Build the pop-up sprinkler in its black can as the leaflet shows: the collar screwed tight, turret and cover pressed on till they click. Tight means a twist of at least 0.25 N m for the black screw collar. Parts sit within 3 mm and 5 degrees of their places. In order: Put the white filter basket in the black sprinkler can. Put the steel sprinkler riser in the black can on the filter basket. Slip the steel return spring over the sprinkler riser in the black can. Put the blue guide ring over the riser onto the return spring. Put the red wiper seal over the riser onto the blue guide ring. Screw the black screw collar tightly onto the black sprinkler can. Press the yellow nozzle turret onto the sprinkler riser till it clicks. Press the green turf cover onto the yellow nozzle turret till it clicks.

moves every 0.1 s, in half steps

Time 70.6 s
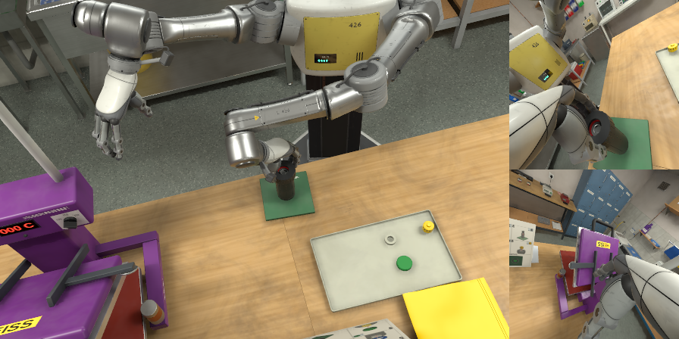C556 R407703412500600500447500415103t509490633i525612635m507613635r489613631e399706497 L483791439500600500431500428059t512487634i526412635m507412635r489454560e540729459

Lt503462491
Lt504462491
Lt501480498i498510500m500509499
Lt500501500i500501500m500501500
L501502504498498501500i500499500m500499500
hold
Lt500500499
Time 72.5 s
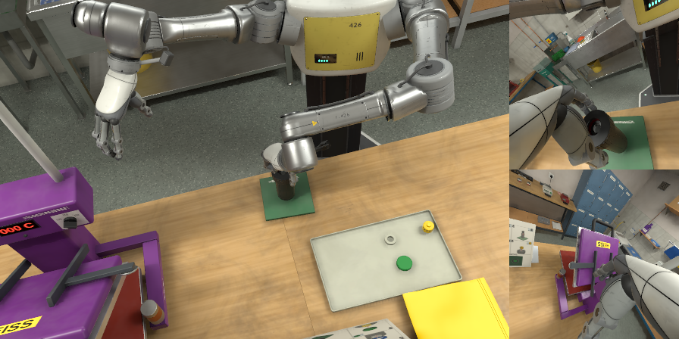C556 R407703412500600500447500415103t509490633i525612635m507613635r489613631e399706498 L483792439502600499571498429077t511495633i526403635m507403635r489456571e576718448

L502496503499392503500
L502496503499402503500
L502496506498420504500
L503496505498446504500
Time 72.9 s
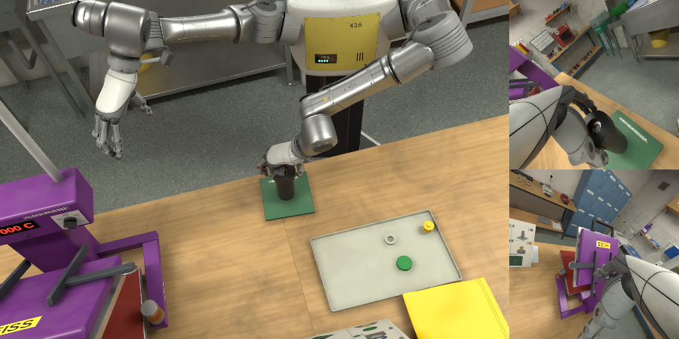C556 R407703412500600500447500415103t509490633i525612635m507613635r489613631e399706498 L483792440501600500600499491077t511495633i526403635m507403635r489456571e575692460

hold
L504498499498494501500
L506500498
hold
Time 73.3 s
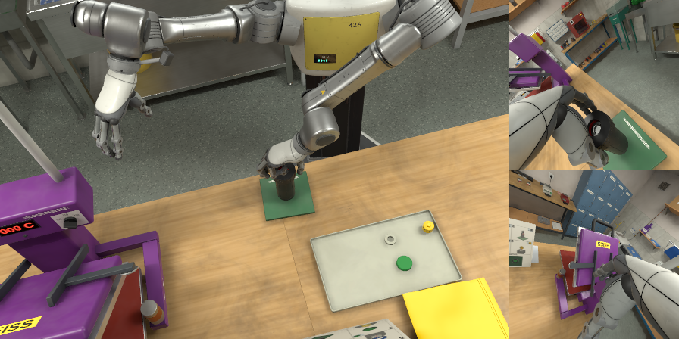C556 R407703412500600500447500415103t509490633i525612635m507613635r489613631e399706497 L483792439500600500600500503077t511495633i526403635m507403635r489456571e571686465

Lt501495501i500504500m500503500
L501498504500502500500t501493501i500506500m500505500
L501498504m500505500
L504498502500502500500i500506500m500505500
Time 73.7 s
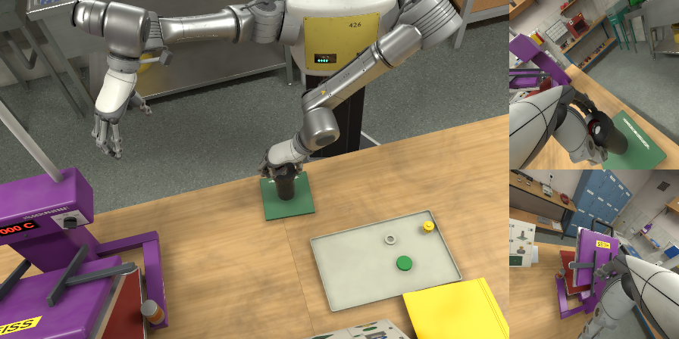C556 R407703412500600500447500415103t509490633i525612635m507613635r489613631e399706498 L483792440500600500600500502068t512490634i526407635m507406635r489456571e572686464

Lt500502500i500505500m500505500
L504498502500504500500i500505500m500505500
L502500503500510500500t500501500i500501500m500501500
L502502503500522500500t501486499i499507500m500506499r500500499
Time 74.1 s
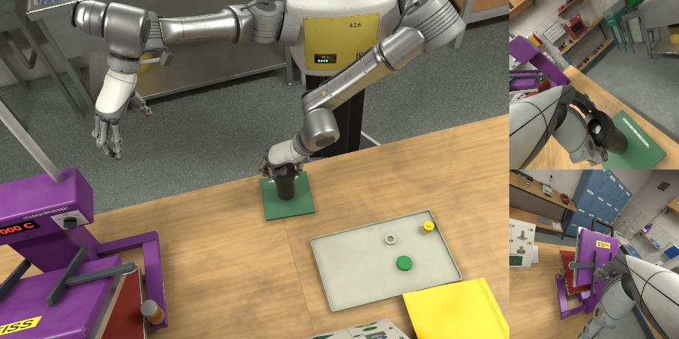C556 R407703412500600500447500415103t509490633i525612635m507613635r489613631e399706498 L483792440500600500600500499064t512492634i526411635m507411636r489456571e574688463

L502504503500546500500t502472496i499513499m500512497r500500497e551600433
L503500501500580500500t503463493i499517498m500517496e550654417
L503500501500602500500t502464493r500500497
L503500501501612502500t503463492i498520497m499519496r500500497e463644457
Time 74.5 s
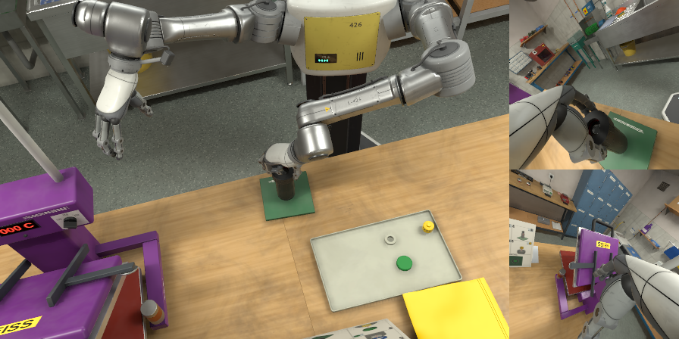C556 R407702412500600500447500415103t509490633i525612635m507613635r489613631e399706498 L483792440501600499591499458059t512488634i526413635m507412635r489456568e582714449

L501500502502612499500t503464492r500500497
L499498503502612499500t502465492m499520495r500500497e391576504
L499498503502612499500t502464492r500499497
L499500503499612498500t502464492r500499497e370534533
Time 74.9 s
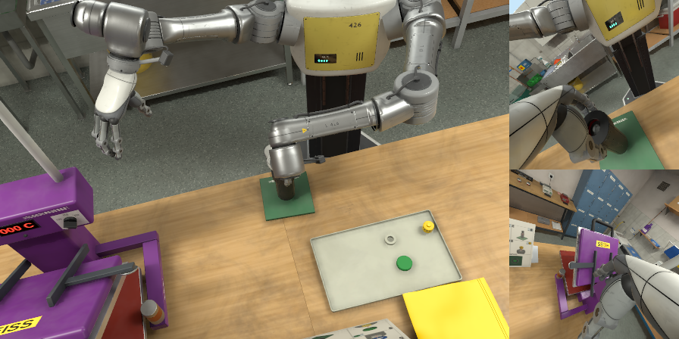C556 R407703412500600500447500415103t509490633i525612635m507613635r489613631e399706498 L483792439499600500522500402059t512487634i526413636m506412635r489456564e564731448

L499498503499612498500t502464492r500499497
L499498503499612498500t502464492r500499498e384506550
L501498504499602498500t502464492i498521496e404480551
L501498504498582497500t502464492r500498499
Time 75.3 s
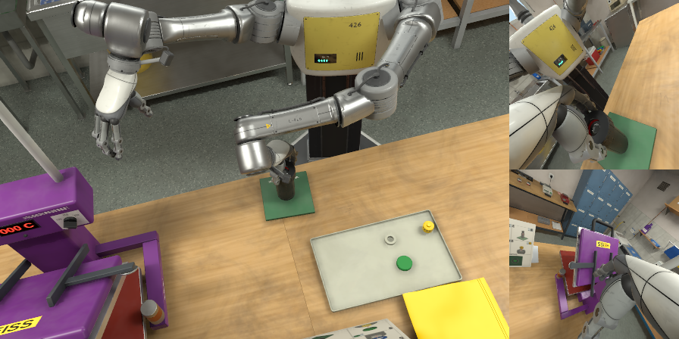C556 R407703412500600500447500415103t509490633i525612635m507613635r489613631e399706498 L483792439499600501454500411059t512487634i526413636m506412635r489455561e544731456

L501498504498554497500t502464492e456492528
L501498504497526499500t502464492
Lt502464492
Lt502464492
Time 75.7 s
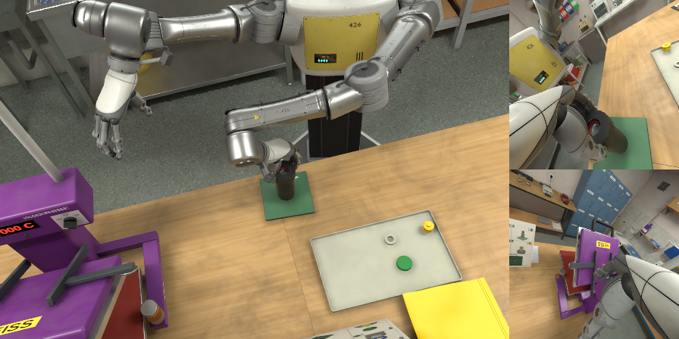C556 R407703412500600500447500415103t509490633i525612635m507613635r489613631e399706497 L483792439499600500427500431059t512487634i526413635m506412635r489453560e540729459

Lt502464492
Lt500481498i499510499m500510498
Lt500501500i500501500m500501500
L501498504500498500500i500499500m500499500
hold
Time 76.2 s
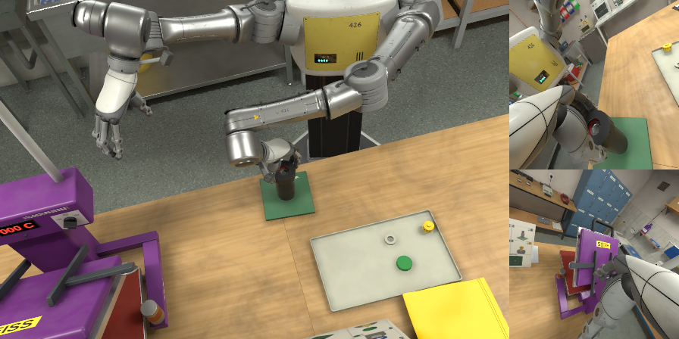C556 R407703412500600500447500415103t509490633i525612635m507613635r489613631e399706498 L483792439500600500428500431063t512489634i527411635m506410635r489453560e540729459

L501498504500498500500t500500499
L502498503500496500500t500501500i500499500m500499500
L502496503500490500500t499505500i499496500m500495500
L502496503500478500500t499507500i499491500m500491500r500502505
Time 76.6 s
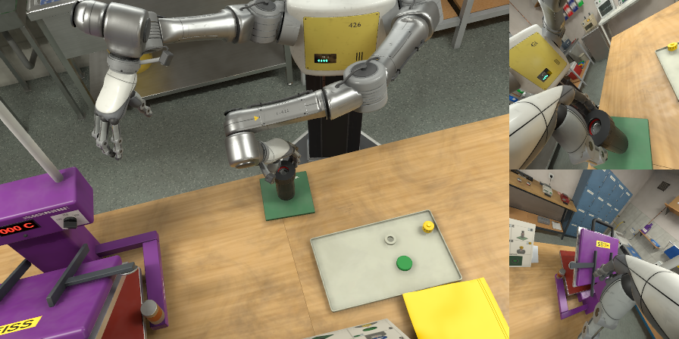C556 R407703412500600500447500415103t509490633i525612635m507613635r489613631e399706498 L483792439500600500431500428066t512491634i526409635m506409635r489453560e540729459

L504496502498458501500
L506498501498430501500t500502500i500497500m500497500r500501506e532496483
L506498501500412500500m500501500r500501506
L504498502501406502500e564488470
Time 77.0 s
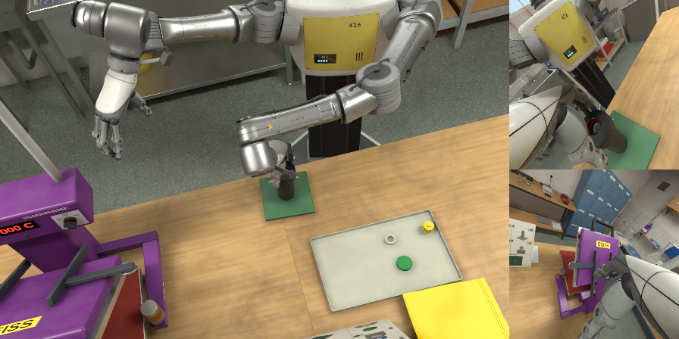C556 R407703412500600500447500415103t509490633i525612635m507613635r489613631e399706497 L483792439501600499477499403077t511496634i526403636m506402635r489455569e547728455

L504498502501406502500r500501503e585498465
L504496502501406502500r500501502
L504496502502406503500
L504496502501406504500
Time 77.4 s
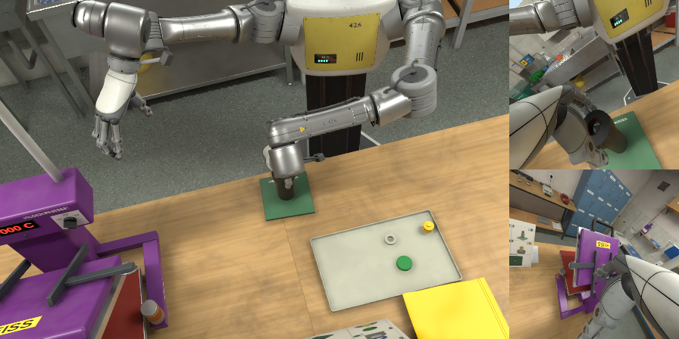C556 R407703412500600500447500415103t509490633i525612635m507613635r489613631e399706498 L483792439501600500544499410077t511496634i526403636m506403635r489457571e566725449

L505498504499406503500e594472489
L503496505499404503500
L502496503499406503500e551420518
L501498504499406503500
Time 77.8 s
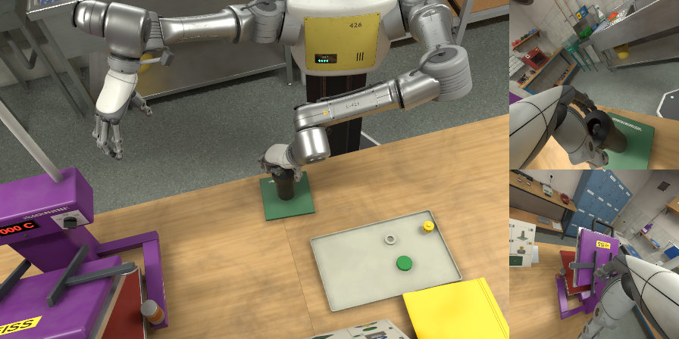C556 R407703412500600500447500415103t509490633i525612635m507613635r489613631e399706498 L483792439502600500587498451077t511496634i526403636m506403635r489457571e581713449

L501498504499414503500e469364565
L502496506498426504500
L504494502497448502500
L506496501498474501500
